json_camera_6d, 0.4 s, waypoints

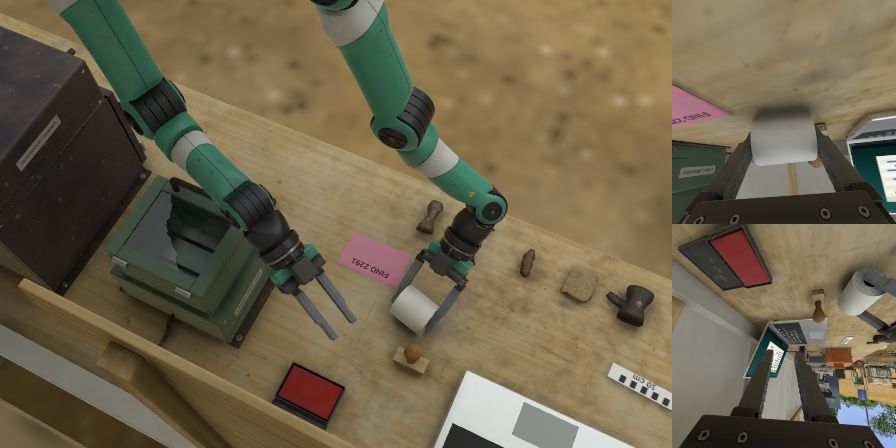R 6 163 1141, 58 78 21, 73 -62 29, 30. L 147 163 1314, -49 82 31, 75 57 -34, 72. Base. Camera 1277, -4 -46 -89
{"right": {"position": [0.006, 0.163, 1.141], "rotation": [-0.355, 0.012, 0.935, 0.730, -0.620, 0.286], "gripper": 0.030}, "left": {"position": [0.147, 0.163, 1.314], "rotation": [0.451, -0.067, 0.890, 0.748, 0.572, -0.336], "gripper": 0.072}, "base": [0.000, 0.000, 0.000]}

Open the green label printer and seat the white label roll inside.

{"right": {"position": [0.006, 0.161, 1.137], "rotation": [-0.355, 0.012, 0.935, 0.730, -0.620, 0.286], "gripper": 0.030}, "left": {"position": [0.147, 0.161, 1.310], "rotation": [0.451, -0.068, 0.890, 0.749, 0.571, -0.336], "gripper": 0.060}, "base": [0.000, 0.000, 0.000]}
